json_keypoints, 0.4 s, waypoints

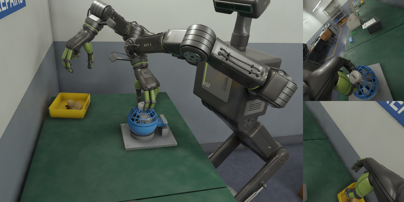R 586 -217 1066, 0 0 -100, 98 20 0, 60, tips 15 9 125, 24 85 125, 6 84 125, -10 40 66, -21 39 59. L 388 -66 947, 0 0 -100, 11 -99 0, 33, tips 15 -24 124, 24 -72 125, 6 -72 124, -10 -40 63, -21 -39 57. Camera 755 671 1381, -43 -78 -45, -89 45 6
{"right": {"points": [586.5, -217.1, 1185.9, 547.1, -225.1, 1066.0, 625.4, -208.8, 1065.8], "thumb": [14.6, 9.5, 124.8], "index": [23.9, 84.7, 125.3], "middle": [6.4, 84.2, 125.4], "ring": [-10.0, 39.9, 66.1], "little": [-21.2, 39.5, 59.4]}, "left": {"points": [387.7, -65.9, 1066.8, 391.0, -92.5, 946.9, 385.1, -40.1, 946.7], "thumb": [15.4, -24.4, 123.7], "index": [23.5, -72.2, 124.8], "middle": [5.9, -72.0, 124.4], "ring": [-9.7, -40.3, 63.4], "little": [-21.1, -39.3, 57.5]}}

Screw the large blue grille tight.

{"right": {"points": [586.4, -216.9, 1186.0, 547.1, -225.0, 1066.1, 625.1, -208.7, 1066.0], "thumb": [14.7, 9.6, 124.8], "index": [23.1, 85.2, 126.0], "ring": [-10.1, 39.8, 66.1], "little": [-20.9, 39.5, 59.5]}, "left": {"points": [387.1, -64.5, 1065.3, 382.2, -82.9, 945.4, 392.1, -46.5, 945.3], "thumb": [20.3, -66.1, 105.0], "index": [21.4, -50.0, 118.4], "middle": [5.2, -51.4, 116.5], "ring": [-9.7, -40.3, 59.3], "little": [-20.8, -39.8, 54.1]}}
